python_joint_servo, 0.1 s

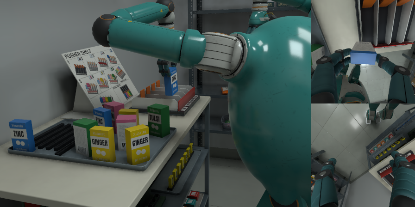R joints 114 83 -53 131 125 -103 -9, 311 -206 247, 0 -1 -100, 0 100 -1, 126, tips 0 -75 146, 12 74 147, -12 74 147. L joints 105 70 -59 117 -74 94 15, 422 152 188, 5 -10 -99, 52 -84 11, 53, tips 0 35 145, 12 -34 147, -12 -34 147. Torso joints 439. Base. Camera -626 830 400, 83 -48 -27, -51 -86 -4
right.servo_j([1.983, 1.452, -0.923, 2.287, 2.188, -1.797, -0.162])
right.gripper.move(0.126)
right.move_thumb(0.000, -0.075, 0.146)
right.move_index(0.012, 0.074, 0.147)
right.move_middle(-0.012, 0.074, 0.147)
left.servo_j([1.837, 1.228, -1.030, 2.046, -1.284, 1.646, 0.266])
left.gripper.move(0.053)
left.move_thumb(0.000, 0.035, 0.145)
left.move_index(0.012, -0.034, 0.147)
left.move_middle(-0.012, -0.034, 0.147)
torso.move(0.439)
base.move(0.000, 0.000, 0.000)

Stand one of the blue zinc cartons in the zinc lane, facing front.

right.servo_j([1.978, 1.451, -0.926, 2.288, 2.184, -1.794, -0.163])
left.servo_j([1.858, 1.165, -1.075, 2.019, -1.332, 1.602, 0.413])
left.gripper.move(0.038)
left.move_thumb(0.000, 0.025, 0.143)
left.move_index(0.012, -0.025, 0.146)
left.move_middle(-0.012, -0.026, 0.145)
torso.move(0.440)
